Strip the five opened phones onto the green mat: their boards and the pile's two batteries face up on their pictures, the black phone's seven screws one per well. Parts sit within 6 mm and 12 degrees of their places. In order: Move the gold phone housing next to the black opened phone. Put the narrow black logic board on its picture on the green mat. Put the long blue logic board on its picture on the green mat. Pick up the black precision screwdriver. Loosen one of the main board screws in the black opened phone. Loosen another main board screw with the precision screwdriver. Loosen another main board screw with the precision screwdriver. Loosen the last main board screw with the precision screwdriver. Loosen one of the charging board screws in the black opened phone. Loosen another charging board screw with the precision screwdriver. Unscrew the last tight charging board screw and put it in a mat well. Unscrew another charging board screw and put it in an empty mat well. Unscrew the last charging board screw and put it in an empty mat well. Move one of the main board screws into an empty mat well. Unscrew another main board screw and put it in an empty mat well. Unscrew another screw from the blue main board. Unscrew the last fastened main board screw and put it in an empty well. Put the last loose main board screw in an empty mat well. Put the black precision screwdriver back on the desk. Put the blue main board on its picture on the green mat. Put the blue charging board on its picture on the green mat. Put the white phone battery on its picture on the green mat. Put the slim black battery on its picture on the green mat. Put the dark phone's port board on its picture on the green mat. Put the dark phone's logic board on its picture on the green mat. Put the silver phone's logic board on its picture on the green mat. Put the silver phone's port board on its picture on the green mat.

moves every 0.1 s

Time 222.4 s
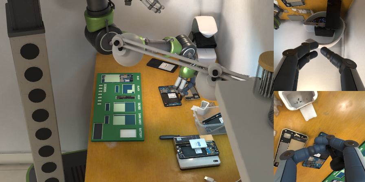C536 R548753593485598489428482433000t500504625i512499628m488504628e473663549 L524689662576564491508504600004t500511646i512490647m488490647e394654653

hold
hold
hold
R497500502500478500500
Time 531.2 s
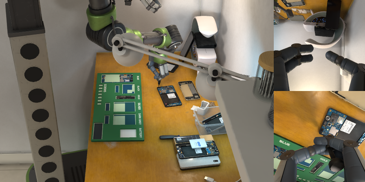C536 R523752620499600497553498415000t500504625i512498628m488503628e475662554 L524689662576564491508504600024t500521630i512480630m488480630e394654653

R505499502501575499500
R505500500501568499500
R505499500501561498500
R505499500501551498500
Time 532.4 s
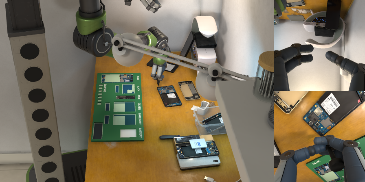C536 R525752620498600499456498410000t500504625i512498628m488503628e465663546 L524689662576564491508504600024t500521630i512480630m488480630e394654653

R500501500
R500502500
R500503500
hold
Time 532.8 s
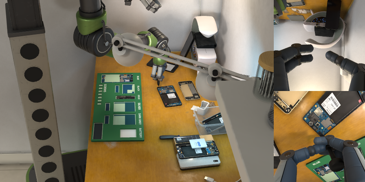C536 R525753620498600499457498410000t500504625i512498628m488503628e466663546 L524689662576564491508504600024t500521630i512480630m488480630e394654653

hold
hold
hold
hold
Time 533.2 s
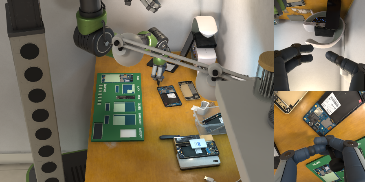C536 R525753620498600499457498410000t500504625i512498628m488503628e466663546 L524689662576564491508504600024t500521630i512480630m488480630e394654653

hold
hold
hold
hold
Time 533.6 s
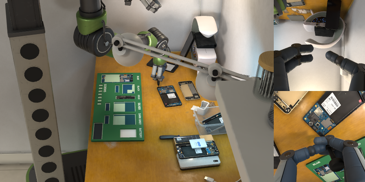C536 R525753620498600499457498410000t500504625i512498628m488503628e466663546 L524689662576564491508504600024t500521630i512480630m488480630e394654653

hold
hold
hold
hold
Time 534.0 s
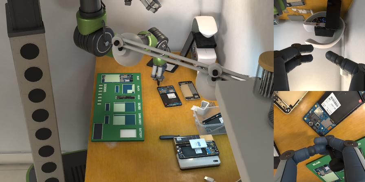C536 R525753620498600499457498410000t500504625i512498628m488503628e466663546 L524689662576564491508504600024t500521630i512480630m488480630e394654653

R500501499
hold
hold
hold
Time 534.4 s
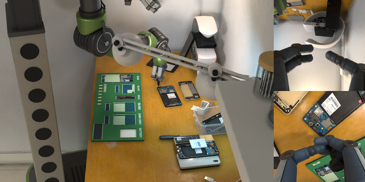C536 R525753620498600499457498410000t500504625i512498628m488503628e466663546 L524689662576564491508504600024t500521630i512480630m488480630e394654653

R499501500
hold
hold
hold
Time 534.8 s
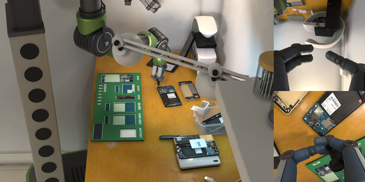C536 R525753620498600499457498410000t500504625i512498628m488503628e466663546 L524689662576564491508504600024t500521630i512480630m488480630e394654653

hold
hold
hold
hold
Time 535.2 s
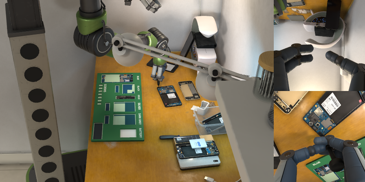C536 R525753620498600499457498410000t500504625i512498628m488503628e466663546 L524689662576564491508504600024t500521630i512480630m488480630e394654653

R499499499
R499497499
hold
R500497500
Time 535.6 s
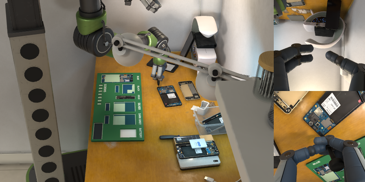C536 R525753620498600499457498410000t500504625i512498628m488503628e466663546 L524689662576564491508504600024t500521630i512480630m488480630e394654653

hold
hold
hold
hold
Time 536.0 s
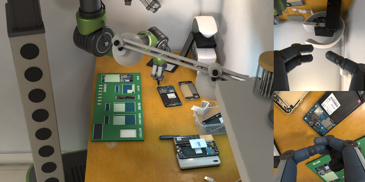C536 R525752620498600499457498410000t500504625i512498628m488503628e466663546 L524689662576564491508504600024t500521630i512480630m488480630e394654653

hold
hold
hold
hold
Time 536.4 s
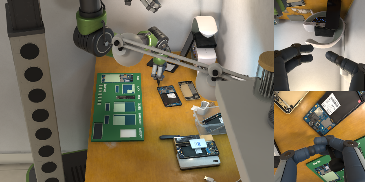C536 R525752620498600499457498410000t500504625i512498628m488503628e466663546 L524689662576564491508504600024t500521630i512480630m488480630e394654653

R499501500
R499503499
hold
hold
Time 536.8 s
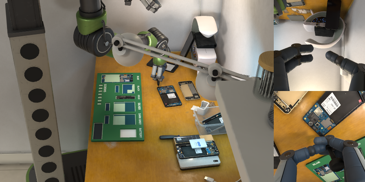C536 R525753620498600499457498410000t500504625i512498628m488503628e466663546 L524689662576564491508504600024t500521630i512480630m488480630e394654653

hold
hold
hold
hold
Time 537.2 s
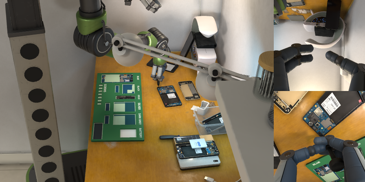C536 R525753620498600499457498410000t500504625i512498628m488503628e466663546 L524689662576564491508504600024t500521630i512480630m488480630e394654653

hold
hold
hold
hold
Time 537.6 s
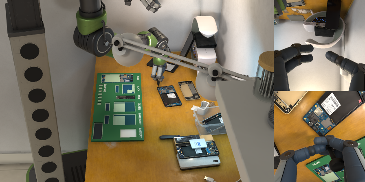C536 R525753620498600499457498410000t500504625i512498628m488503628e466663546 L524689662576564491508504600024t500521630i512480630m488480630e394654653

hold
R500498500
R500497500
R500496500
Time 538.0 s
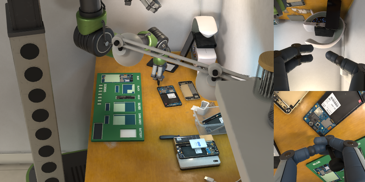C536 R525753620498600499457498410000t500504625i512498628m488503628e466663546 L524689662576564491508504600024t500521630i512480630m488480630e394654653

hold
hold
hold
R499500500
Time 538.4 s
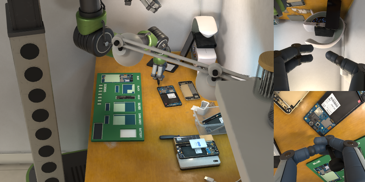C536 R525752620498600499457498410000t500504625i512498628m488503628e466663546 L524689662576564491508504600024t500521630i512480630m488480630e394654653

hold
R499502500
R499503500
hold
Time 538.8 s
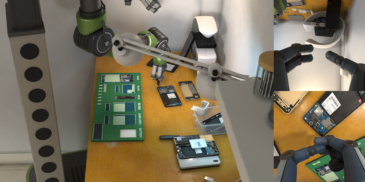C536 R525753621498600499457498410000t500504625i512498628m488503628e466663546 L524689662576564491508504600024t500521630i512480630m488480630e394654653

hold
hold
hold
hold
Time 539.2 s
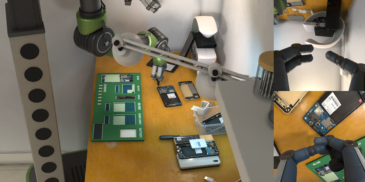C536 R525753621498600499457498410000t500504625i512498628m488503628e466663546 L524689662576564491508504600024t500521630i512480630m488480630e394654653

hold
hold
hold
hold
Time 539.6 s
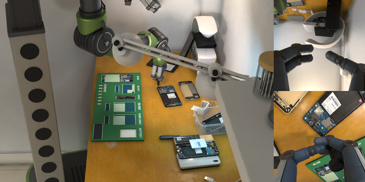C536 R525753621498600499457498410000t500504625i512498628m488503628e466663546 L524689662576564491508504600024t500521630i512480630m488480630e394654653

hold
hold
R500498500
R501497500
